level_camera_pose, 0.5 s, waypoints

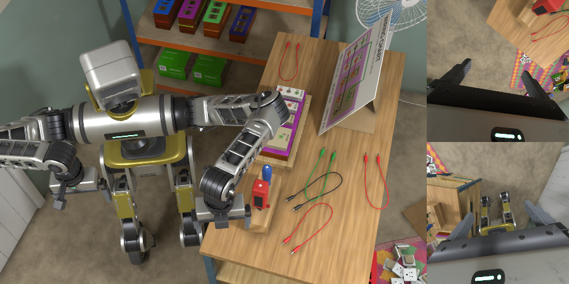R -424 1158 629, 0 100 0, -100 0 -7, 110. L -63 1156 540, 0 100 0, 100 0 7, 110. Base. Camera 1505, -6 82 57, 100 7 0
R394789407500600500400500493110 L484789385500600500600500507110 B500500500

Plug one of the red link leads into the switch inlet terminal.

L499812402473595482587532537022
